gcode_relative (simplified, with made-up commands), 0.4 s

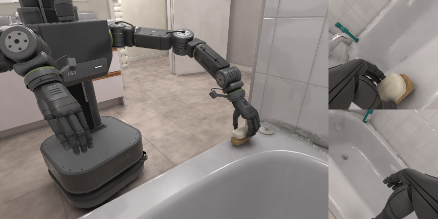R 532 -243 225, 0 0 -100, 100 0 0, 81, tips 13 -10 103, 18 89 104, 3 90 105, -11 90 102, -24 88 86. L 689 260 51, 0 0 -100, -96 27 0, 42, tips 13 -12 105, 18 -67 105, 4 -66 105, -10 -65 102, -23 -63 92. Camera 925 -369 453, -63 64 -44, 73 68 -6

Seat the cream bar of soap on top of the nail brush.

T2 G91 G1 X0.1 Y0.2 Z1.0 A0.0 B0.0 C0.0 S48.0
T2 M100 (thumb) 0.1 6.4 0.2
T2 M100 (index) 0.2 -5.6 0.1
T2 M100 (middle) -0.1 -5.4 0.2
T2 M100 (ring) 0.0 -4.6 0.1
T2 M100 (little) 0.0 -4.2 0.0
